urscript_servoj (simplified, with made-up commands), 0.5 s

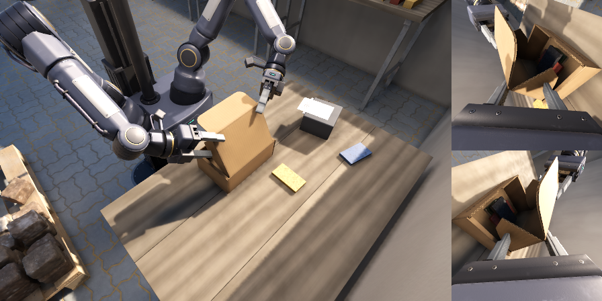R joints -9 19 -13 107 59 51 -14, 495 -77 167, 32 82 -48, 32 39 87, 67. L joints 29 19 27 105 43 47 -5, 494 113 168, 33 -81 -49, -32 39 -86, 66. Torso joints 444. Base. Camera 840 -350 706, -45 42 -79, 69 72 -1
right: servoj([-0.1544, 0.3248, -0.2190, 1.8595, 1.0288, 0.8906, -0.2365])
right: rq_move(100)
left: servoj([0.5015, 0.3265, 0.4741, 1.8388, 0.7468, 0.8140, -0.0847])
left: rq_move(101)
set_torso([0.444])
set_base([0.000, 0.000, 0.0000])

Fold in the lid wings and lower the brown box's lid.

right: servoj([-0.0595, 0.2882, -0.1509, 2.0619, 1.3190, 0.7870, -0.7863])
right: rq_move(101)
left: servoj([0.6726, 0.3092, 0.5908, 2.0383, 1.0437, 0.6759, -0.6408])
left: rq_move(102)
set_base([0.000, 0.000, 0.0003])
